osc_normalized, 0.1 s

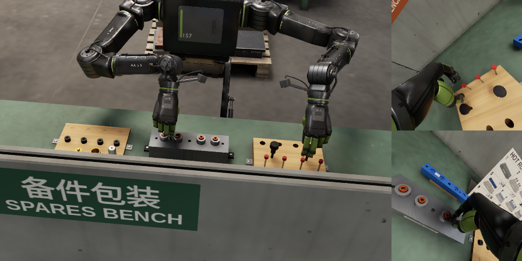R 509 -55 886, -1 -1 -100, 100 1 -1, 0, tips 14 35 125, 17 51 125, 6 43 69, -10 40 62, -20 38 57. L 570 364 939, 0 0 -100, -100 -1 0, 37, tips 15 -21 124, 24 -73 125, 6 -72 125, -10 -40 66, -21 -39 59. Base. Camera 1545 74 1869, -73 -3 -68, -8 100 4

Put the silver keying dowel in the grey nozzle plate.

[0.002, 0.001, -0.006, 0.000, 0.000, 0.000, 1.00, 0.000, 0.000, 0.000, 0.000, 0.000, 0.000, 0.000, 0.000, 0.000, 0.000, 0.000, 0.000, 0.000, 0.000, 0.000, 0.000, 0.000, 0.000, 0.000, 0.000, 0.000, 0.24, 0.000, 0.000, 0.000, 0.000, 0.000, 0.000, 0.000, 0.000, 0.000, 0.000, 0.000, 0.000, 0.000, 0.000, 0.000, 0.000, 0.000, 0.000]
